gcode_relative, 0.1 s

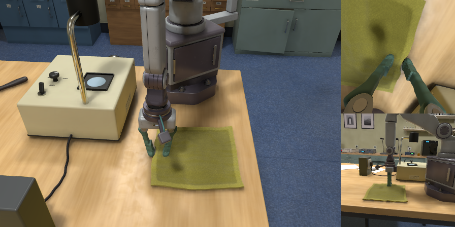R 245 -241 18, 0 0 -100, -56 -83 0, 21. Camera 745 -511 578, -67 41 -61, 52 85 0

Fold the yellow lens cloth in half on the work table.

G91 G1 X1.6 Y1.8 Z-0.2 A0.0 B0.0 C0.0 S11.2
